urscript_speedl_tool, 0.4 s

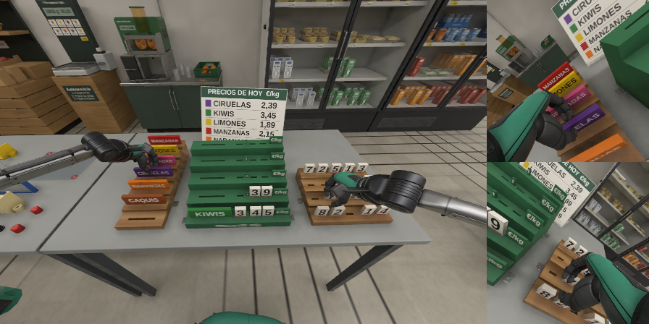R 278 440 316, -2 100 7, 0 -7 100, 21, tips 15 29 125, 24 65 126, 7 65 125, -10 40 66, -22 39 59. L -355 440 462, 0 100 7, 4 7 -100, 22, tips 15 -29 124, 24 -66 125, 6 -65 125, -10 -40 66, -21 -39 60. Base. Head 6 38. Camera 544, -1 67 75, 100 1 0

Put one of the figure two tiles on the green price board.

speedl(in_tool([-0.060, -0.016, 0.066, 0.00, 0.00, 0.00]), a=5) # right
rq_move(199) # right
set_thumb([0.000, 0.000, 0.000]) # right
set_index([0.000, 0.000, 0.000]) # right
set_middle([0.000, 0.000, 0.000]) # right
set_ring([0.000, 0.000, 0.000]) # right
set_little([0.000, 0.000, 0.000]) # right
speedl(in_tool([0.000, 0.000, 0.000, 0.00, 0.00, 0.00]), a=5) # left
rq_move(196) # left
set_thumb([0.000, 0.000, 0.000]) # left
set_index([0.000, 0.000, 0.000]) # left
set_middle([0.000, 0.000, 0.000]) # left
set_ring([0.000, 0.000, 0.000]) # left
set_little([0.000, 0.000, 0.000]) # left
set_base([0.000, 0.000, 0.000])
set_head([0.00, 0.00])
